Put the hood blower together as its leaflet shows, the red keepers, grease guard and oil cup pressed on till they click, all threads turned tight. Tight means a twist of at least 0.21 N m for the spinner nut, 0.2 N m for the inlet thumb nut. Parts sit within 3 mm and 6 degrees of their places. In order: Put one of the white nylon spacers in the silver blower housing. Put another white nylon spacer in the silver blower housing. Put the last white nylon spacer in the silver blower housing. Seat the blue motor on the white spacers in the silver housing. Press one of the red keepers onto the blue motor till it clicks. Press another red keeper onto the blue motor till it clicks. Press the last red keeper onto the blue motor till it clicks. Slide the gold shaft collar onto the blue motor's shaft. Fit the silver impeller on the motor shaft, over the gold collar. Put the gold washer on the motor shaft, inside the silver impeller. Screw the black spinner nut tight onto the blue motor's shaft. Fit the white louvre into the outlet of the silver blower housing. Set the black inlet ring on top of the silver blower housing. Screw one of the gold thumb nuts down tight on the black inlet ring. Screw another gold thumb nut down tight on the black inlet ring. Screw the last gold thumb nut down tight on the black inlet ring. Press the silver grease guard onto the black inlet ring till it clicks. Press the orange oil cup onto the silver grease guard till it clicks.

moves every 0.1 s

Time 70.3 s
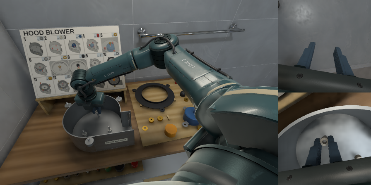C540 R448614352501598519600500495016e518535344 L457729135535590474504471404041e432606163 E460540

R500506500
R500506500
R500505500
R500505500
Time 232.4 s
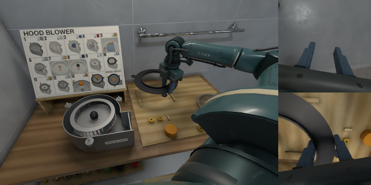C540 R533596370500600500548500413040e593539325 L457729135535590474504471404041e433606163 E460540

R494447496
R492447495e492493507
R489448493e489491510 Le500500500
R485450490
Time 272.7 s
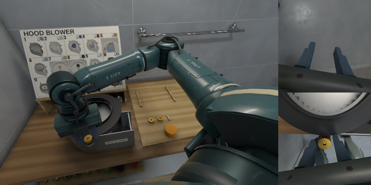C540 R457595305500600500590500544035e520536344 L457729135535590474504471404041e433606163 E460540

R500500500500446500500
R500500500500446500500
R500500500501447501500e500497500
R500500500501446501500
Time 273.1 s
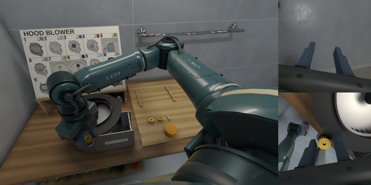C540 R457596305499600500520500598035e520536344 L457729135535590474504471404041e433606163 E460540

R500500500500446500500
R500500500500450500500
R500500500500469500500
hold
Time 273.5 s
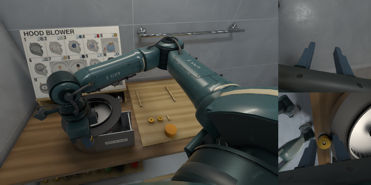C540 R457596305500600500464500593035e520537344 L457729135535590474504471404041e433606163 E460540

hold
R500500500500500500500
hold
hold
R500500500500511500479
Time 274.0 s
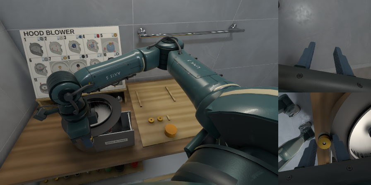C540 R457596305500600500462500593035e520537344 L457729135535590474504471404041e433606163 E460540

R500500500500524500500
R500500500500538500500
R500500500500547500500
R499500501500552500500e499497500
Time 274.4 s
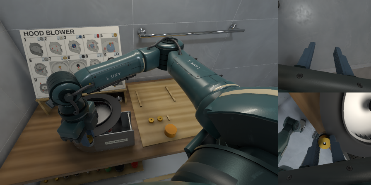C540 R457596305500600500514500599023e520537344 L457729135535590474504471404041e433606164 E460540

R499500501500553499500
R499500501500553499500
R499500501500553500500
R500500501500554500500
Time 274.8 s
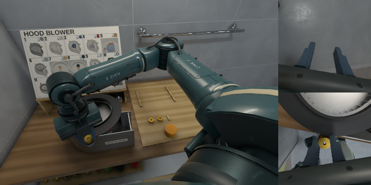C540 R457596305500600500586500550023e520537344 L457729135535590474504471404041e433606164 E460540

R500500501500553500500
R500500501499553500500e501497499
R500500501499553500500
R500500501499553500500
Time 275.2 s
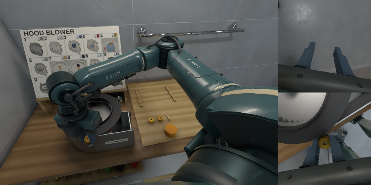C540 R457595305500600500596500473023e520536344 L457729135535590474504471404041e433606163 E460540

R500500501499553500500
R500500501500553499500
R500500501500554499500
R500500501499554499500
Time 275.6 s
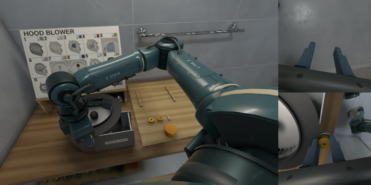C540 R457596305500600501557501418023e520537344 L457729135535590474504471404041e433606163 E460540

R500500501499553499500
R500500501499553499500e500497500
R500500501499554499500
R500500501499553500500
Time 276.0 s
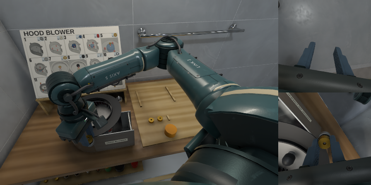C540 R457596305500600500470500405023e520536344 L457729135535590474504471404041e433606163 E460540

R500500500499552500500
R500500500499553500500
R500500500499553500500
R500500500499553500500
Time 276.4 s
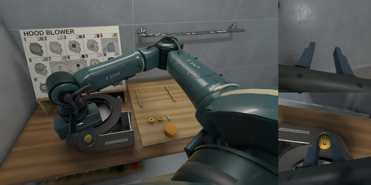C540 R457596305500600501411500454023e520537344 L457729135535590474504471404041e433606163 E460540

R500500500500485500500
hold
hold
hold
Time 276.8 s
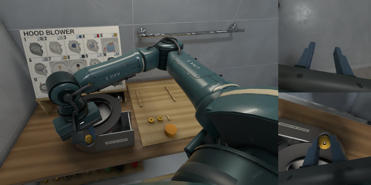C540 R457596305500600500424500435023e520537344 L457729135535590474504471404041e433606163 E460540

hold
R500500500500504500500
R500500500500509500500
R500500500500514500500
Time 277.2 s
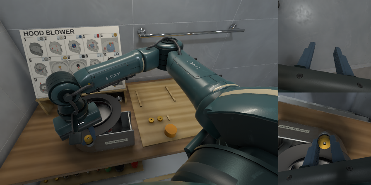C540 R457596305500600500419500442023e520537344 L457729135535590474504471404041e433606163 E460540

R500500500500517500500
R500500500500519500500
R500500500500518500500
R500500500500512500500
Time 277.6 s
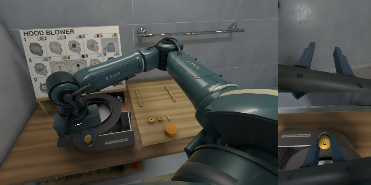C540 R457596305500600501407500463023e520537344 L457729135535590474504471404041e433606163 E460540

hold
hold
R500500500500501500511
hold
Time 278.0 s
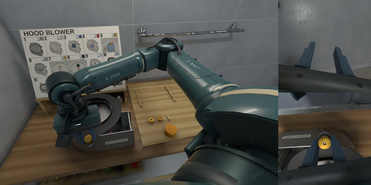C540 R457596305500600501406500465030e520537344 L457729135535590474504471404041e433606163 E460540

hold
hold
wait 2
R503489502500499500500
R507480504500497500500
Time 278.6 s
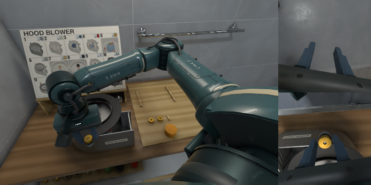C540 R457595305500600501406500465034e521536344 L457729135535590474504471404041e433606163 E460540

R517482510500492500500
R527490517500486500500e533493505
R534497522500483500500e543496505
R536501523500482500500
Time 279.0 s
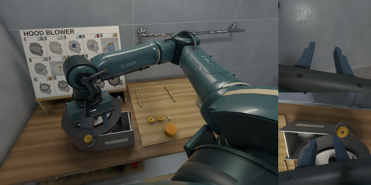C540 R468589312500600501414500449034e534534346 L457729135535590474503471404041e433606164 E460540

R536504523500482500500
R536506523500483500503
R536507522501483499500
R536507522501482499500
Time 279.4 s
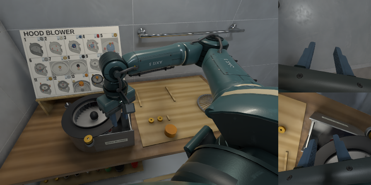C540 R483591321500600500431500428037e555536345 L457729135535590474504471404041e433606164 E460540

R536508523500482500500
R536509523500482500500
R536510522500482500500
R535511522500482499500
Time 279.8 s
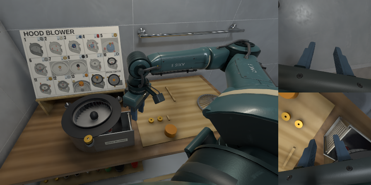C540 R499595331499600500453499412037e574538338 L457729135535590474504471404041e433606164 E460540

R536512523501482499500
R536514523501482500500
R536516523500482500500
R534519521500483500500
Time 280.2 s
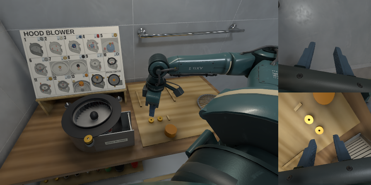C540 R515601341500600500478500402037e589539329 L457729135535590474504471404041e433606164 E460540

R527522517501486500500
R519521512501490500500
R510513507500495499500
R503505502
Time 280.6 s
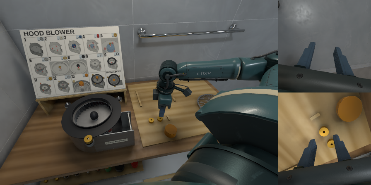C540 R524609347500600500493500400037e594539324 L457729135535590474504471404041e433606164 E460540

R500501500500500500500
hold
R500501500
R500508500
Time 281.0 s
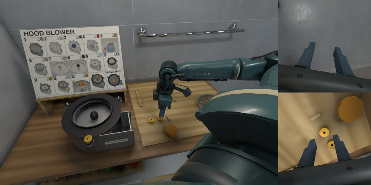C540 R524610347500600500494500400037e594539324 L457729135535590474504471404041e433606164 E460540

R500517500
R500523501
R500525500
R500522500
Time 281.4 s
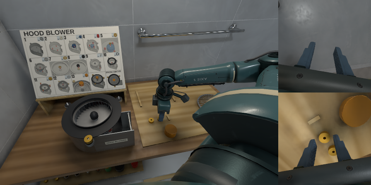C540 R524617347500600500494500400037e592541326 L457729135535590474504471404041e433606164 E460540

R500516500
R500509500
hold
hold
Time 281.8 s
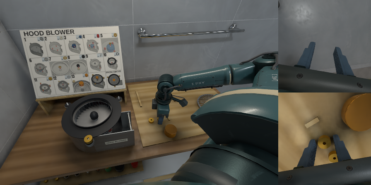C540 R524623347500600500494500400037e591542327 L457729135535590474504471404041e433606164 E460540

R500500500500500500477
hold
hold
hold
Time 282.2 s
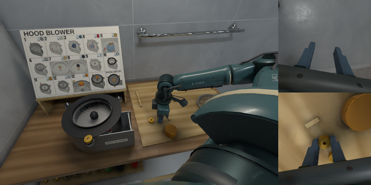C540 R524623347500600500494500400024e591542327 L457729135535590474504471404041e433606164 E460540

hold
hold
R497487501500498500500
R492473502500495500500
R482465504500489500500
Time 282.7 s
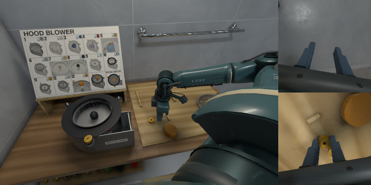C540 R522618347500600500497500400023e591541327 L457729135535590474504471404041e433606164 E460540

R473462506500483500500e483496515
R467463508500479500500e475494520 Le498500499
R464466509500477500500
R461469509500476500500
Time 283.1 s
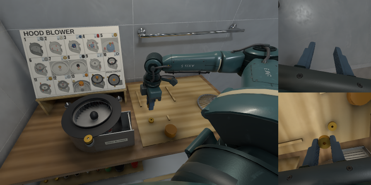C540 R509602351500600500527500404023e582539334 L457729135535590474504471404041e433606163 E460540

R459470510500475500500
R459472510500474500500
R458474510500473500500
R458479510500473500500
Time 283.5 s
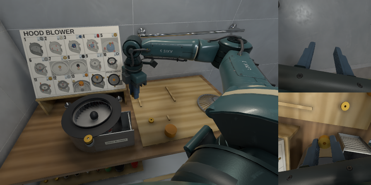C540 R491589355500600500562499421023e564536342 L457729135535590474504471404041e433606163 E460540

R459484510500475501500
R469496508501481501500
R480506505501488500500
R491507502500494500500
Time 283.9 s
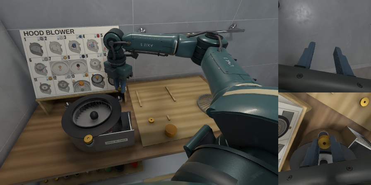C540 R477587359500600500582500443023e550535346 L457729135535590474504471404041e433606163 E460540

hold
hold
hold
hold
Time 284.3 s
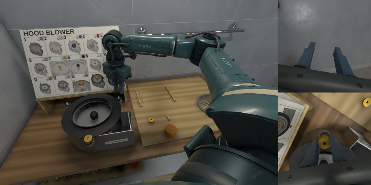C540 R476587359500600500583500444023e550535346 L457729135535590474504471404041e433606163 E460540

R499502500
R499503499
R498504498
R498504497e499498500
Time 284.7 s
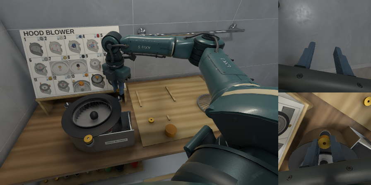C540 R476589358500600500583500444023e550535346 L457729135535590474504471404041e433606163 E460540

R499504497
R499504498
R499504498
R498504498
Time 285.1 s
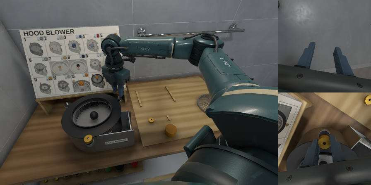C540 R475590357500600500583500444023e549535346 L457729135535590474504471404041e433606163 E460540

R499504499
R500505500
R500505500
R500505500
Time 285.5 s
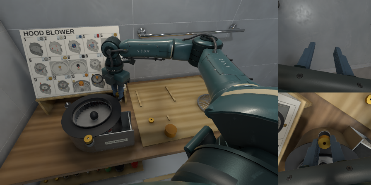C540 R475592357500600500583500444023e549536346 L457729135535590474504471404041e433606163 E460540

R500505500
R500505500
R500505500
R500504500
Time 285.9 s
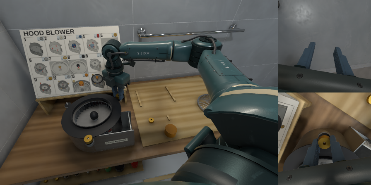C540 R475595357500600500583500444023e549537346 L457729135535590474504471404041e433606163 E460540

R500502500
hold
hold
R500502500500511500500
R500502500500524500500
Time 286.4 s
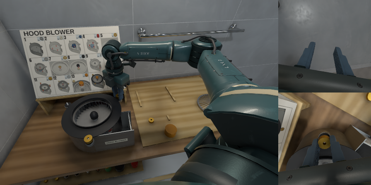C540 R475595357500600500576500435023e549537346 L457729135535590474504471404041e433606163 E460540

R500502500500538500500
R500502501500549500500
R500502501499555500500e500498500
R500501501499556500500
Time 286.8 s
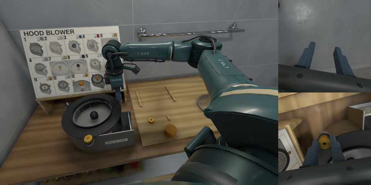C540 R475595357500600500513500401023e549537346 L457729135535590474504471404041e433606164 E460540

R500501501500556500500
R500501501499556500500
R500501501499556500500
R500501501499556500500
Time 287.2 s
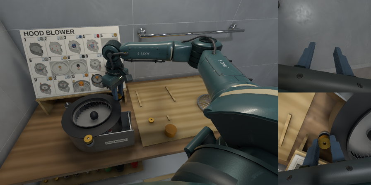C540 R475595358500600501435500424023e549537346 L457729135535590474504471404041e433606164 E460540

R501501501499555500500e500498500
R501501501499555500500
R501501501499555500500
R501501501499556500500
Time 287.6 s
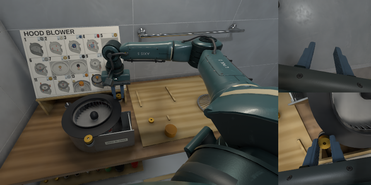C540 R475595358500600501400500497023e549537346 L457729135535590474504471404041e433606164 E460540

R501501501499556500500
R501501501499555501500e501498500
R501500501499555501500
R501500500499555500500
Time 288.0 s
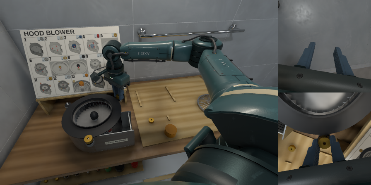C540 R475595358500600501423500564023e549537346 L457729135535590474503471404041e433606164 E460540

R501500500499556500500
R501500500500552500500
R501500500500533500500
hold
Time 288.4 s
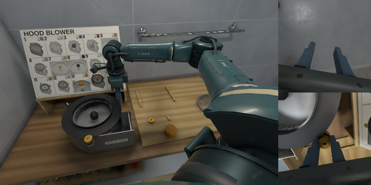C540 R475595357500600501484499599023e550537346 L457729135535590474504471404041e433606164 E460540

R501500501500502500500
hold
hold
R501500501500494500512
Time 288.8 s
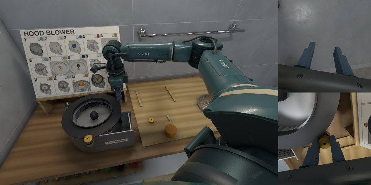C540 R475595357500600501483499599023e550537346 L457729135535590474504471404041e433606164 E460540

R501500501500486500500
R500500501500469500500
R499500500500454500500e500497500
R499500500500447500500
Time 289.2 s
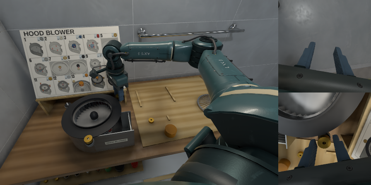C540 R475595358500600500436500577035e549537346 L457729135535590474504471404041e433606164 E460540

R499499500501446500500
R499500500501446501500
R500500500500446500500
R500500500500447500500
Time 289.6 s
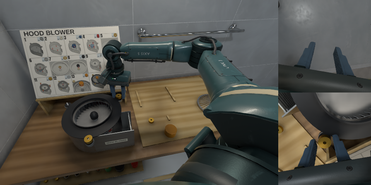C540 R475595358500600500401500516035e549537346 L457729135535590474504471404041e433606164 E460540

R499500499500446500500e500498499
R500500499501446500500
R500499500501446501500
R500499500500446501500
